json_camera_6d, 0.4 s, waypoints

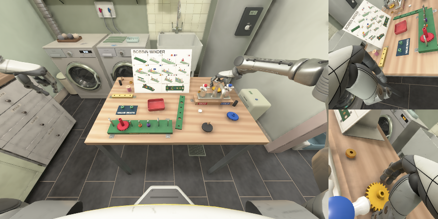R 382 -158 789, 0 67 75, -65 -57 51, 71, tips 12 8 134, 26 94 135, 6 95 135, -11 44 71. L -508 -80 487, 1 66 75, -82 43 -38, 5, tips 16 -36 134, 17 -66 135, 7 -47 80, -11 -44 71. Base. Head 0 48. Camera 512, 0 -67 -75
{"right": {"position": [0.382, -0.158, 0.789], "rotation": [-0.762, 0.482, -0.433, -0.648, -0.570, 0.505], "gripper": 0.071, "thumb": [0.012, 0.008, 0.134], "index": [0.026, 0.094, 0.135], "middle": [0.006, 0.095, 0.135], "ring": [-0.011, 0.044, 0.071]}, "left": {"position": [-0.508, -0.080, 0.487], "rotation": [0.576, 0.609, -0.546, -0.818, 0.433, -0.380], "gripper": 0.005, "thumb": [0.016, -0.036, 0.134], "index": [0.017, -0.066, 0.135], "middle": [0.007, -0.047, 0.080], "ring": [-0.011, -0.044, 0.071]}, "base": [0.000, 0.000, 0.000], "head": [-0.001, 0.838]}

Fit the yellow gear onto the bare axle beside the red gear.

{"right": {"position": [0.381, -0.153, 0.795], "rotation": [-0.761, 0.483, -0.433, -0.649, -0.571, 0.504], "gripper": 0.071, "thumb": [0.012, 0.008, 0.134], "index": [0.026, 0.094, 0.135], "middle": [0.006, 0.094, 0.135], "ring": [-0.011, 0.044, 0.071]}, "left": {"position": [-0.508, -0.080, 0.486], "rotation": [0.576, 0.609, -0.546, -0.818, 0.434, -0.379], "gripper": 0.005, "thumb": [0.016, -0.036, 0.134], "index": [0.017, -0.066, 0.135], "middle": [0.007, -0.047, 0.080], "ring": [-0.011, -0.044, 0.071]}, "base": [0.000, 0.000, 0.000], "head": [-0.002, 0.838]}
